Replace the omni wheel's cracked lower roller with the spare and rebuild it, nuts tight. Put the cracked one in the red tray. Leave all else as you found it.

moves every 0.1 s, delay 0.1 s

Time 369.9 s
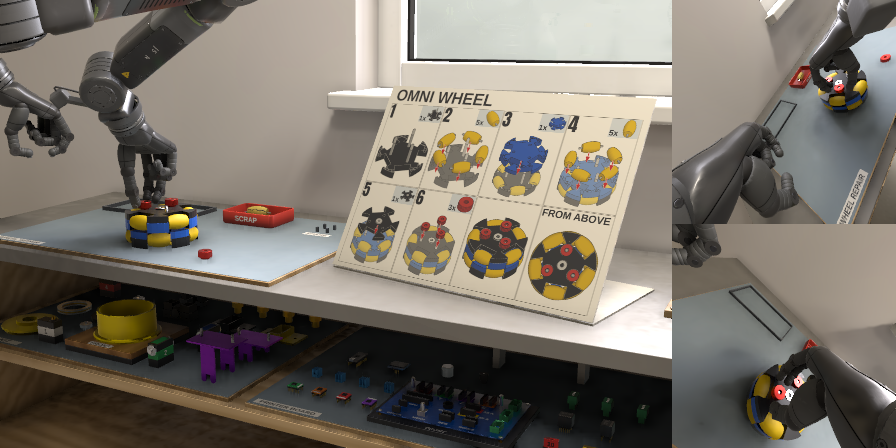C513 R418572609501600499526501596031t515524624i524569625m507570625r490540566l479539559e469482549 L370559630500600499415500448014t517473606i517433608m506456574r490460566l479461560e272525620

R502500500501464501500e517512476
R501499502501475501500
R501498502501486501500e502497495
R500499500500494500500
R501500499500498500500
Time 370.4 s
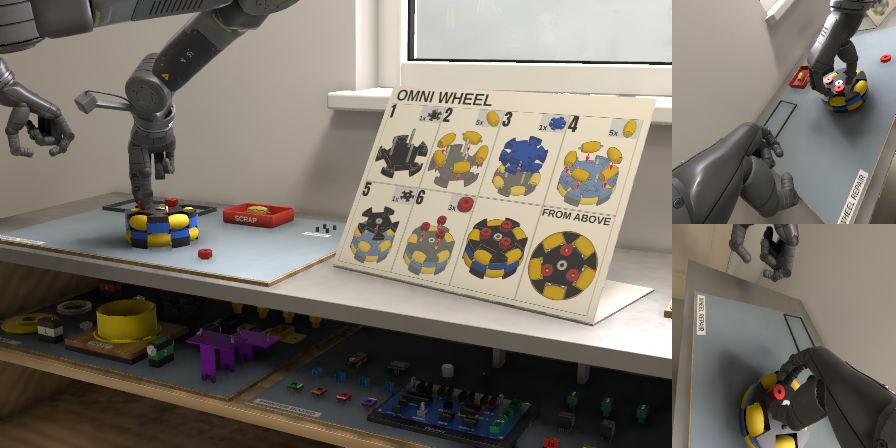C513 R419572609500600500468500595031t515524624i524569625m507570625r490540566l479539559e476484539 L371559630500600500415500448014t517473606i517433608m506456574r490460566l479461560e272525620

R500500499
hold
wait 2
Rt500505500i500496500m500495500
R500499499500501500500
Rt500505500i500496500m500494500
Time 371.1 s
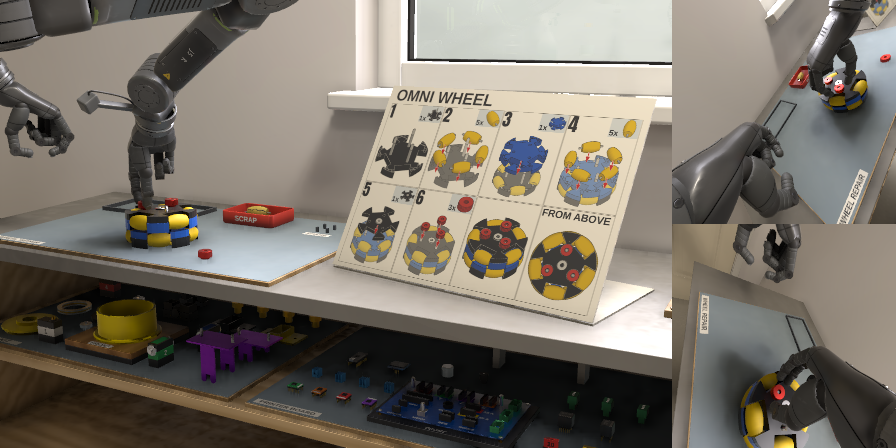C513 R419572609500600500466500594029t515525624i524569625m507569626r490540566l479539559e476484539 L370559629500600500415500448014t517473606i517433608m506456574r490460566l479461560e272525620

R500499499500501500500t500504500i500496500m500495500
R499499499500502500500t500504500i500496500
R499499499500503500500t500500499i500499501m500499500
R499499499500503500500t500504499i500501500m500498499r500500499
R500500499500505500500t501509497i499498499m499496498r500500497l501501498
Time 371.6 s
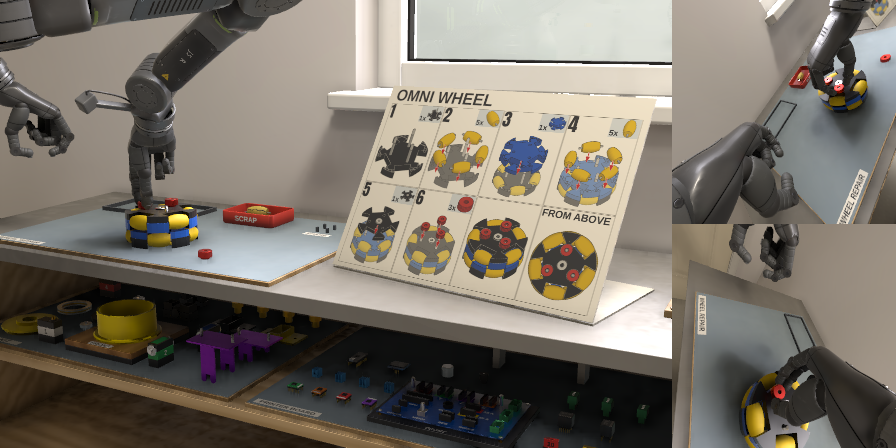C513 R419572609500600500470500595018t515529625i524563625m507562626r490540566l479539559e476485539 L370559629500600500415500448014t517473606i517433608m506456574r490460566l479461560e272525620

R500500498500513500500t502514496i499495498m499494497
R500499498500522500500r500500497l501500497
R499499499500533500500t502512497i499495498m500495498r500500497l500500498
R499499500500541500500i499494498r500500497l500500498e489517520
R499499500501548500500r500500497l500500498
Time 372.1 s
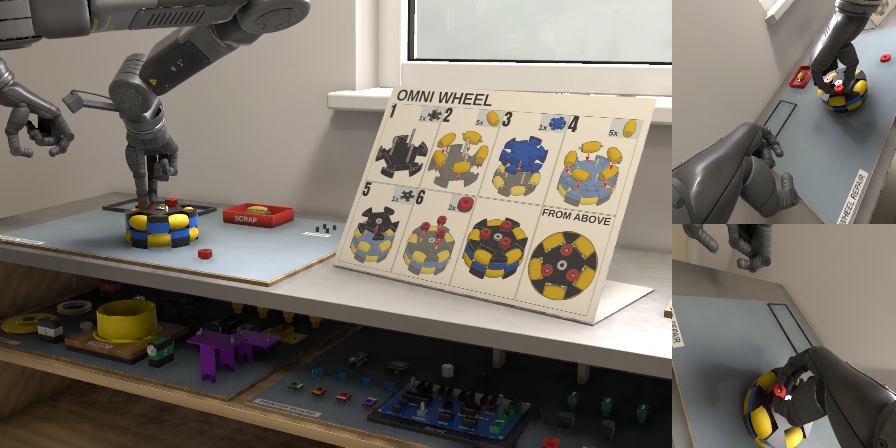C513 R419573609500600499501501600013t514532623i523562625m506560624r490540562l479539556e476492540 L371559629500600500415500448014t517473606i517433608m506456574r490460566l479461560e272525620

R499499500501554499500r500501497l501501498
R499498500500557499500
R499498500500557499500i499495499r500501498l500501498
R499499500500556500500e466509533
R500499499499557500500e464497532
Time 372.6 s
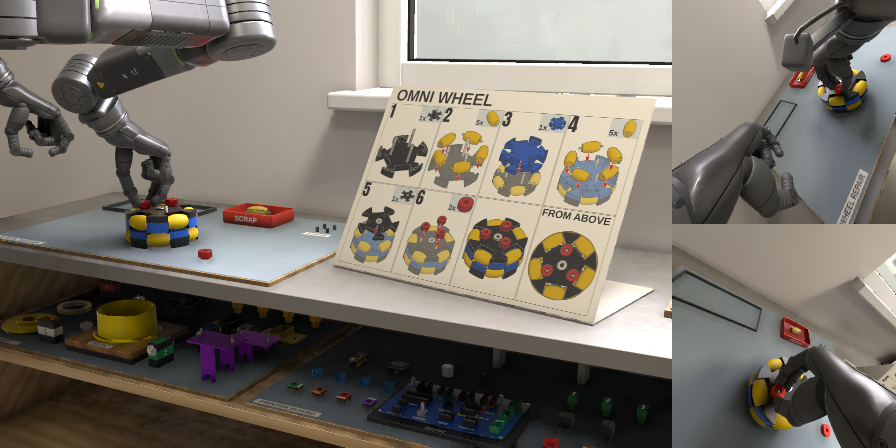C513 R418572609500600501582500557013t514532624i523562625m506560624r490541558l479541553e464502556 L370559630500600500415500448014t517473606i517433608m506456574r490460566l479461560e272525620

R500499499499557499500r500501499l500501499e463484530
R500499499499556499500e466481525
R501498500500556500500e473487518
R501498499500556500500r499501499l500500499e480495512
R501498499500556500500e487502507
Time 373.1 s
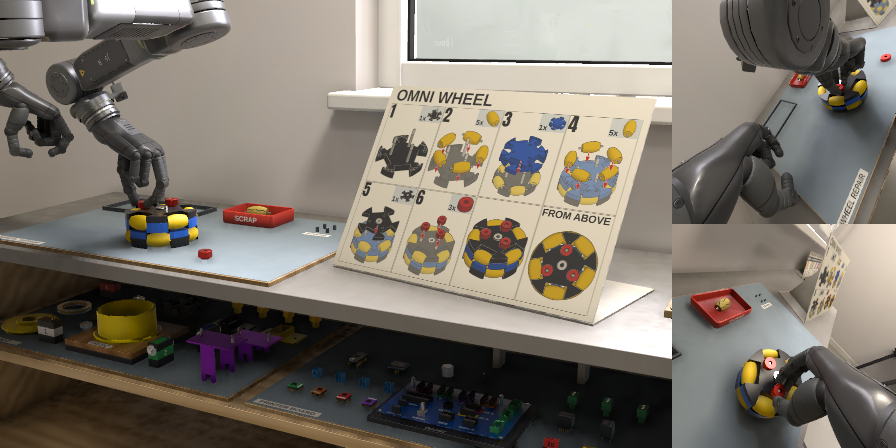C513 R418573609500600500591500459013t514532624i523562625m506560624r490542557l478542552e447496570 L370559630500600499415500448014t517473606i517433608m506456574r490460566l479461560e272525620

R501498499500556500500
R502498499500556500500
R502499499500556500500
R502499499501556500500
R502499498501555501500
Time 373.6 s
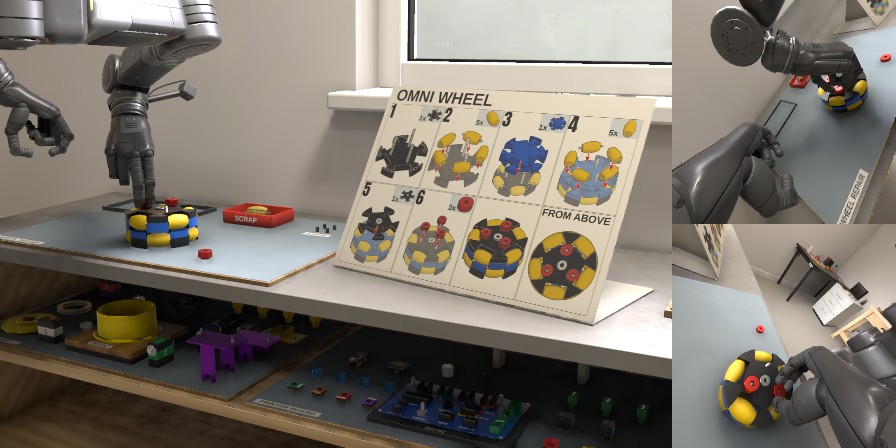C513 R418572609501600500512499401013t514532624i523562625m506560625r490542556l478542551e445501570 L370559630500600500415500448014t517473606i517433608m506456574r490460566l479461560e272525620

R502498498501552501500
R501498498500546500500e527502480
R501498498500537500500
R501498499501529501500
R501498499501524501500
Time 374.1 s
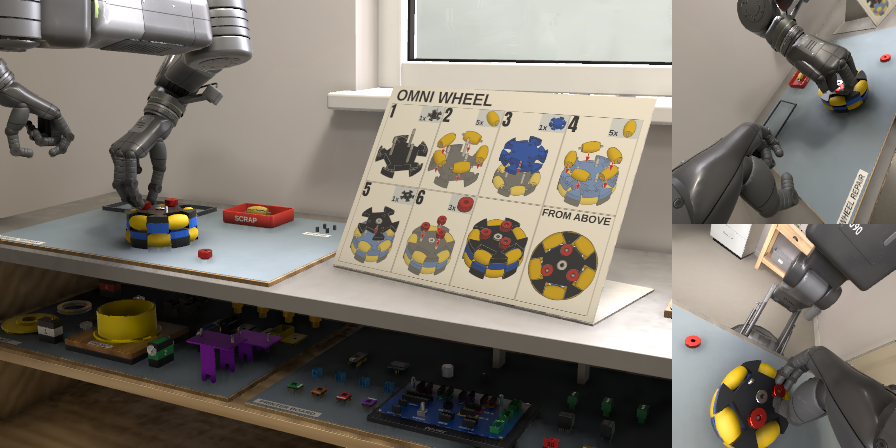C513 R419573609501600499432500427013t514532624i523562625m506560625r490542556l478542551e458504562 L370559629500600499415500448014t517473606i517433608m506456574r490460566l479461560e272525620

R500498499501520500500
R500498499501519500500
R500498499501519500500
R500499499501519501500
R500498499501519501500
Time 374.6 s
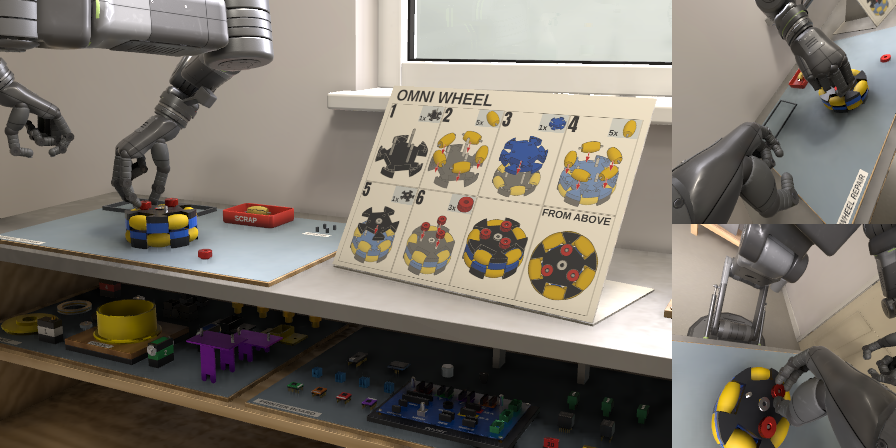C513 R419573609501600500409500458013t513533624i523562625m506560625r490542556l478542551e466504554 L370559630500600500415500448014t517473606i517433608m506456574r490460566l479461560e272525620

R500498498500519500500t505511497i499494498r500501500
R500499498500519500500t506513497i499492498m500494499
R500499498500519500500
R501499498500519500500
R501499499500519500500t507512497i499495498m500495498
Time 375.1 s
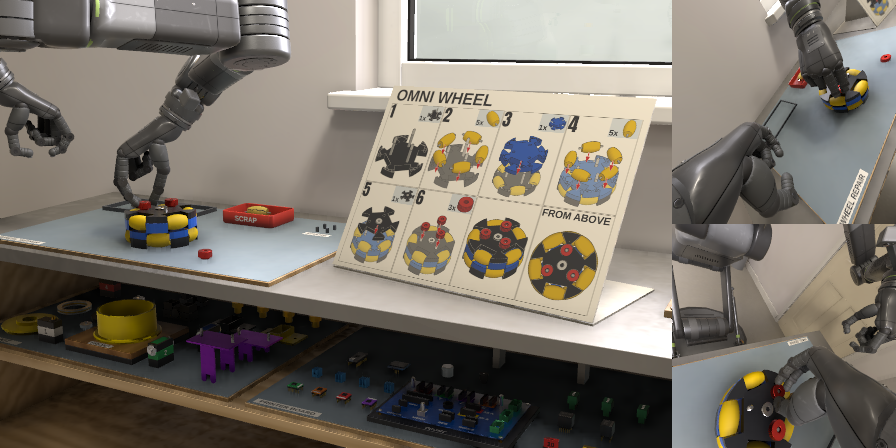C513 R418572609500600500400500492012t512532624i524561625m506559625r490543556l478542551e472503547 L370559630500600499415500448014t517473606i517433608m506456574r490460566l479461560e272525620

R501499499501519500500t507508498i499496499m500497499
R500499498501519500500t507506499i499497499m500498499
R500499498500519500500t506504499i499498499m500499499r500500501l501500501
R500499498500519500500t505503499i499499499r500499502l501499502e506489491
R500499498500519500500t505502500r500499503l501499503
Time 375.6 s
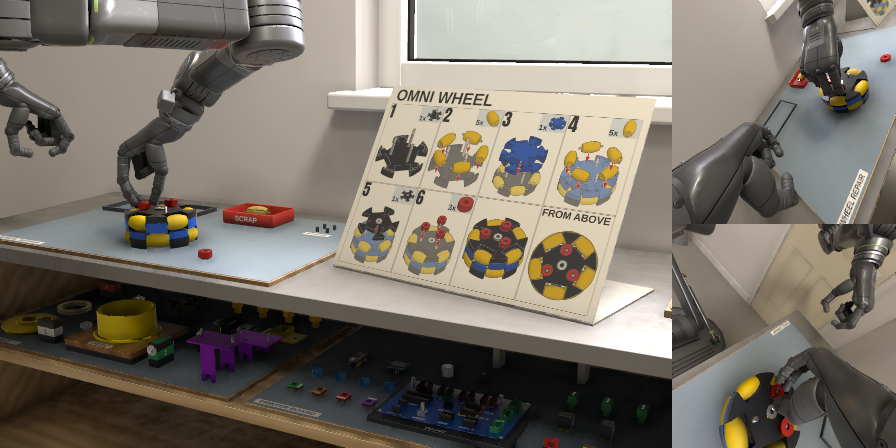C513 R419572609500600500403500526013t512532624i524562625m507559625r490543556l478542551e476501540 L370559630500600499415500448014t517473606i517433608m506456574r490460566l479461560e272525620

R500500498500519500500t505504499r500499503l500499503
R500500498500518500500t506509498i499495499m499498499
R500500498500511500500t505514496i499493498m499494498r500500499l500500499
R500500499500504500500t504512497m499495498r500501497
Rm500495498l501501498
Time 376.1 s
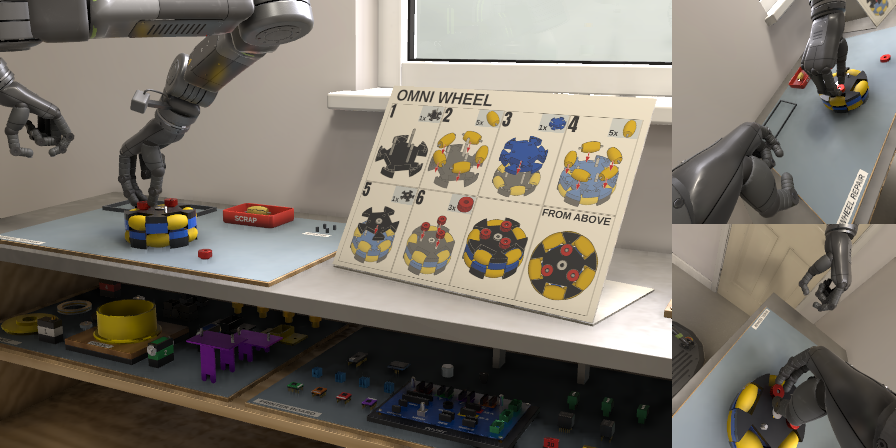C513 R419572609500600500416500554013t514532624i523562625m506559625r490542560l478540554e478495537 L370559629500600500415500448014t517473606i517433608m506456574r490460566l479461560e272525620

Rt504513496i499493498r500501498l500501498
Rt504514496
Rr500500499
Rt504513496
hold
Rt503509498i499495499m500497499
Rt501503500i500498500m500499500
R499499498500499500500t500499500i500501500m500501500
R499499498500498500500t500499500m500501500
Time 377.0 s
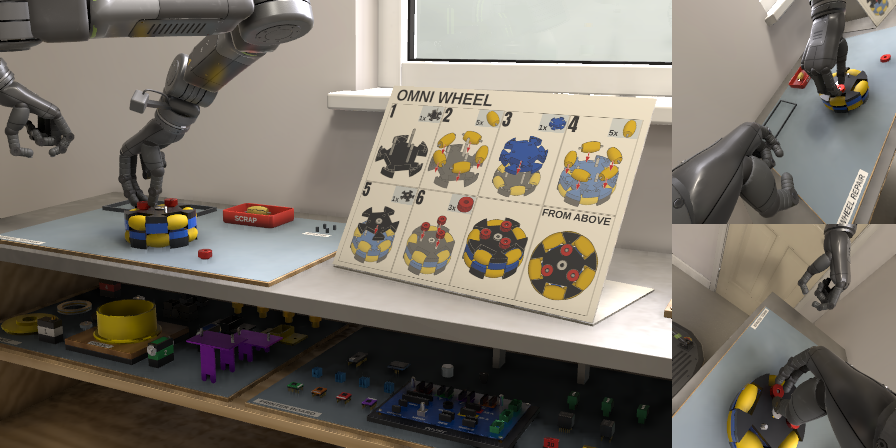C513 R419572609500600500416500554014t514531625i524563625m506558625r490543556l478541551e478495537 L370559629500600500415500448014t517473606i517433608m506456574r490460566l479461560e272525620

R499499498500498500500t500499500i500502500m500502500
R499498498501496500500t501498500i500503500m500503500
R499497498501493500500t501495500i500506500m500508500r500499502l500499501
R500497499500488500500t501493500m500511500r500498504l501499504
R500498499500482500500t500495500i500503500m500508500l500499503
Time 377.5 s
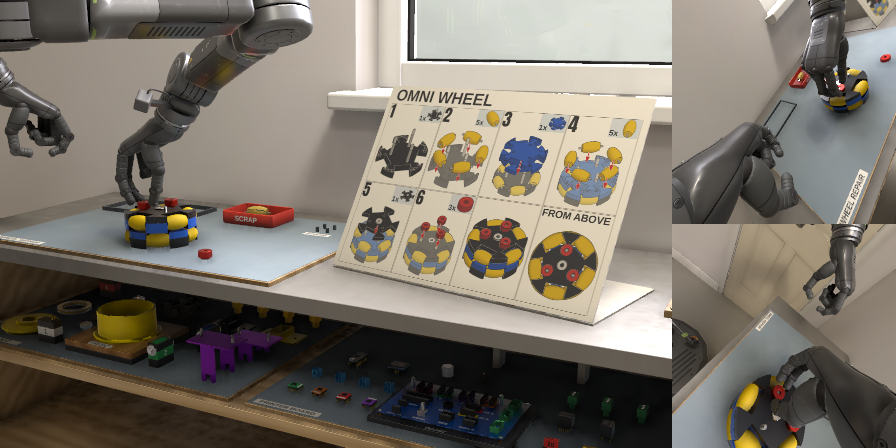C513 R418572608500600500412500547024t515527625i524568625m506565625r490542558l478541552e478496537 L370559629500600500415500448014t517473606i517433608m506456574r490460566l479461560e272525620

R500499500500475500500t500498500m500503500r500497504l501499506
R500500500500469500500r500498503
R500500500500466500500r500499503l501499504
R499500499500466500500
R499499499500473500500r500500502
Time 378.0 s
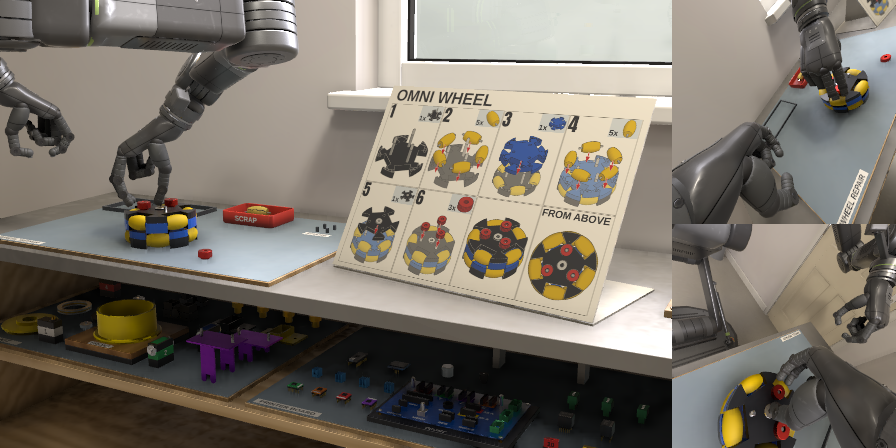C513 R418572609500600500400500497031t515524625i524569625m506570625r490539563l479539559e474502544 L370559630500600500415500448014t517473606i517433608m506456574r490460566l479461560e272525620

R500500499500480500500r500501501
R500500499500488500500r500501501
R500500499500495499500r500501501
R500499499500498499500
hold
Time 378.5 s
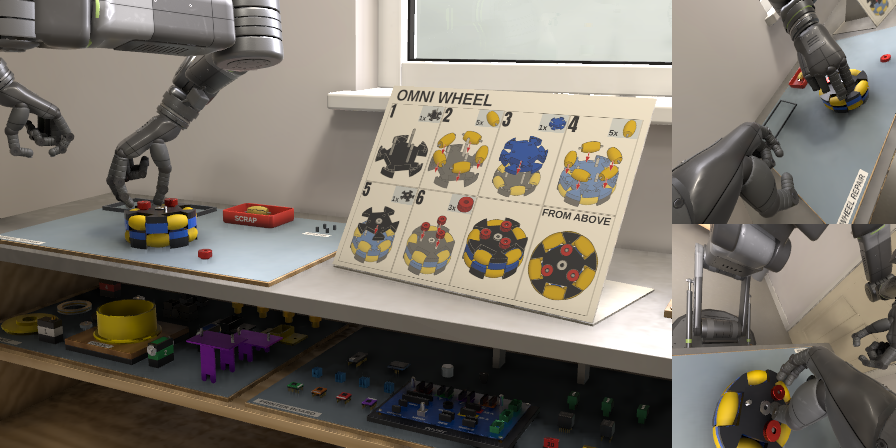C513 R418572609500600500404500471031t515524625i524569625m506570625r490540565l479539559e469504551 L370559630500600500415500448014t517473606i517433608m506456574r490460566l479461560e272525620

Rr500500501
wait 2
R501499499500501500500t500506500i500495500m500495501
Rm500491501
R501499499500501500500t500506500i500495500m500495500
R500500499500501500500t500505500i500495500m500495500
R500500499500502500500t501503499i500499500m500498499
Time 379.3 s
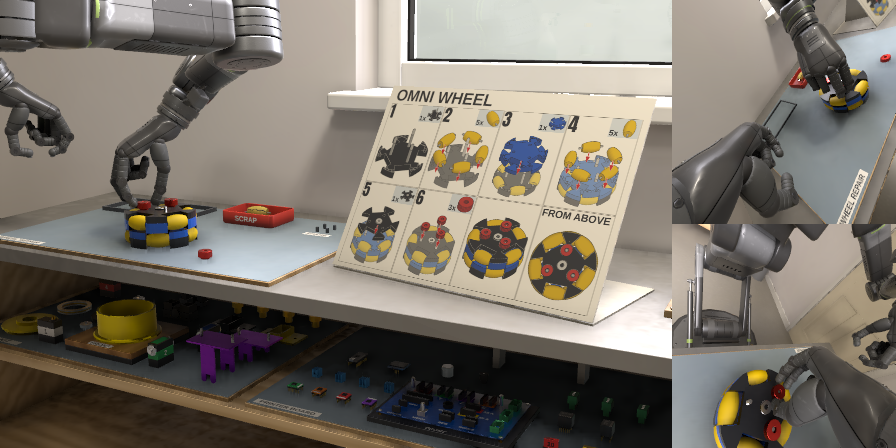C513 R418572609500600500404500472020t515529625i524565625m506563626r490540566l479539559e469504551 L370559630500600500415500448014t517473606i517433608m506456574r490460566l479461560e272525620

R500500499500503500500t501508498i500497499m500495498r500501498l500501498
R500499499501503500500t501513496i499495498m500494497r500500497l501500497
R500499499501505500500t501513496i499494498m500494498r500500497l501500497
R500499499500510500500t501513496i499494498m500494498r500500497l501500497
R500499499500515501500r500500497
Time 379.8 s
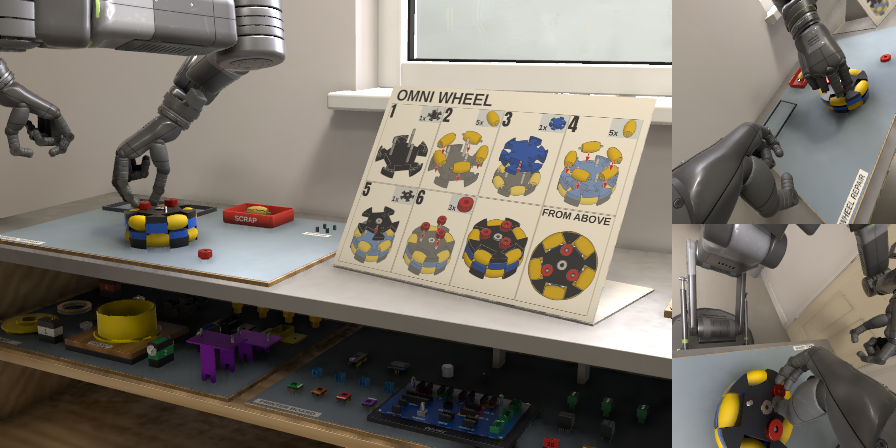C513 R419573609500600500403501477014t515532624i524562625m506561625r490540563l479539557e470504550 L370559630500600500415500448014t517473606i517433608m506456574r490460566l479461560e272525620

R500499499500518501500t502512496r500500497l500500498
R500499499500519500500t504512496r500500497l500500498
R500499499500518500500t504510497i499496499l500500498
R500499499501518500500t505512497i499495499r500501497l500501498
R500499498501518500500
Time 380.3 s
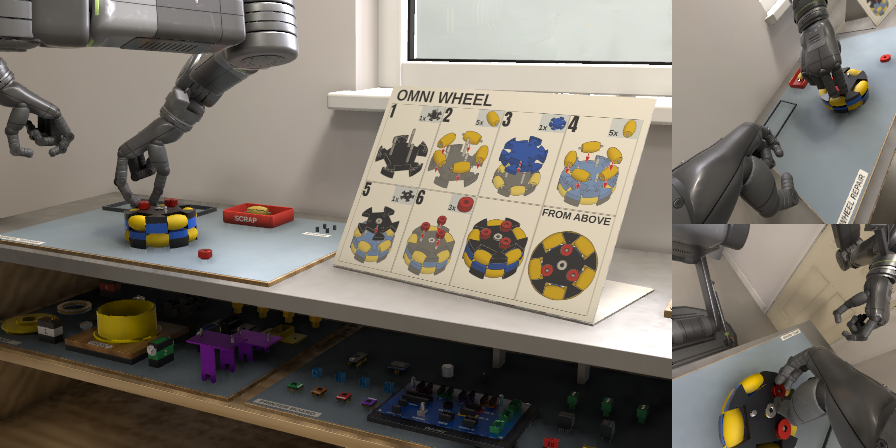C513 R419573609500600500400500508013t512533624i524561625m507561625r491540559l479539553e474503543 L370559629500600500415500448014t517473606i517433608m506456574r490460566l479461560e272525620

R500499498500518500500t506513497r499501498l500501499
R500499499500518500500t507513496m499493497r499501499l500501499e505488492
R500499499500519500500
R500500498500519500500t508512496r500502499l500501499
R499500498500517500500t509511497m500495498
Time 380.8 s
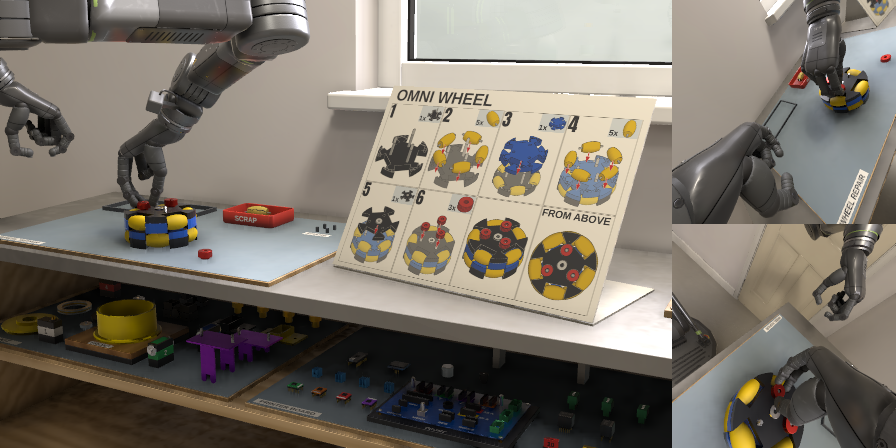C513 R419573609500600500408500540012t511533624i524561625m506559625r490541557l478541551e477498538 L370559630500600500415500448014t517473606i517433608m506456574r490460566l479461560e272525620

R499499499500511500500
Rt510512497i498494498
hold
hold
hold
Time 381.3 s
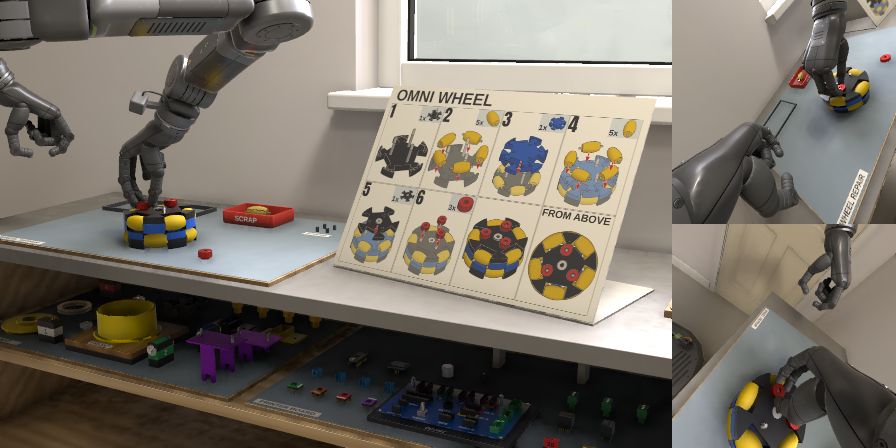C513 R419573609500600500416500555012t512533624i524562625m506559624r490543556l478542551e478494537 L371559629500600500415500448014t517473606i517433608m506456574r490460566l479461560e272525620

Rt505506498i499497499m500498499
Rt499500500i500499500m500499500
Rt500499500i500501500m500501500
Rt501499500i500502500m500502500
Rt501498500i500503500m500503500
Rt501497500i500503500m500503500
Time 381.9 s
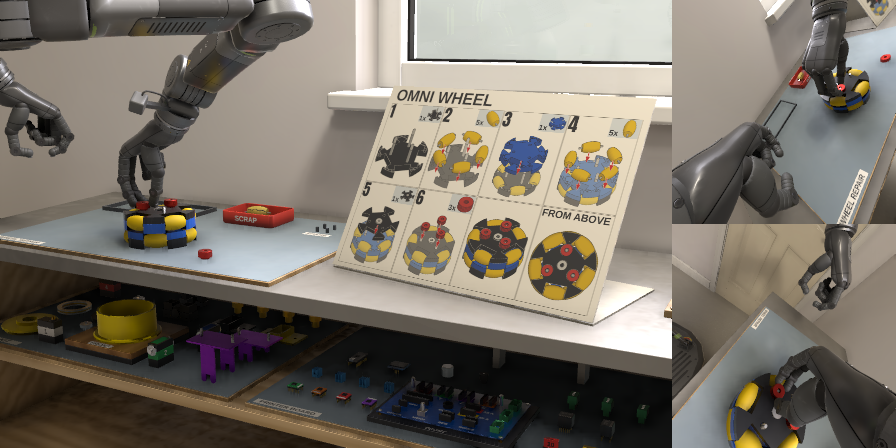C513 R418573609500600500416500555016t511531624i524564625m506560624r490543556l478542551e478494537 L370559629500600500415500448014t517473606i517433608m506456574r490460566l479461560e272525620

Rt502493500i500505500m500508500r500499504l500499503
R500499499t503494500
Rr500498507l501498506
Rm500502501l500499503
Rr500501503l500500503
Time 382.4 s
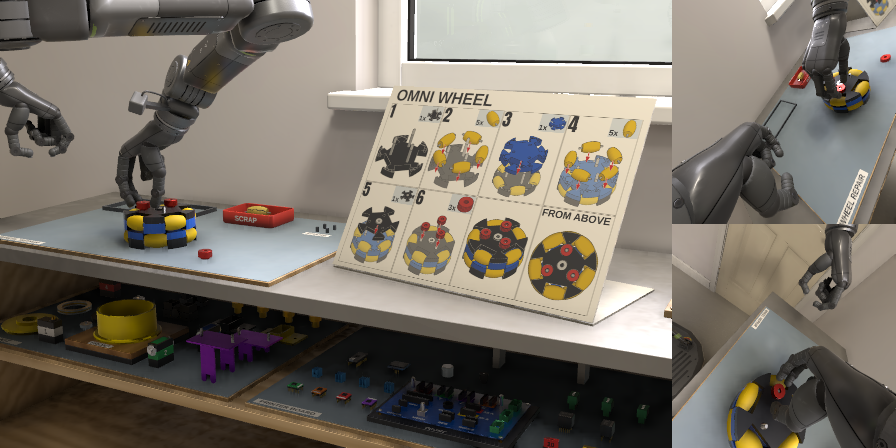C513 R418573609500600500416500555029t514524624i524569625m506569624r490541562l479540556e478494537 L370559629500600500415500448014t517473606i517433608m506456574r490460566l479461560e272525620

Rr500500502l500500502
Rt501500501r500500502
hold
Rr500499501l501500501
R500497499t500499500i500502500m500501500
R500493499l500500501
R501488498500497500500
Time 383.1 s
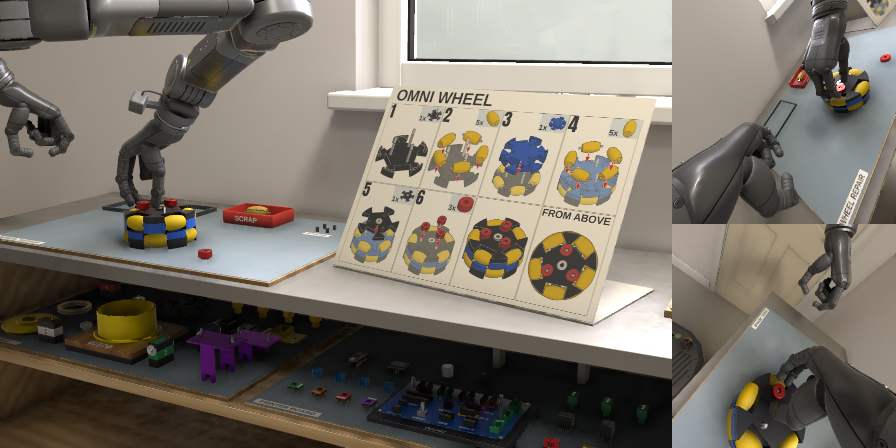C513 R419572609500600500416500555031t515523625i524570625m506570625r490540566l479540559e478494537 L370559629500600500415500448014t517473606i517433608m506456574r490460566l479461560e272525620

R503484496500493500500m500501500
R507484492500486500500
R512486487500477500500
R517491482500467500500
R521495479500460500500
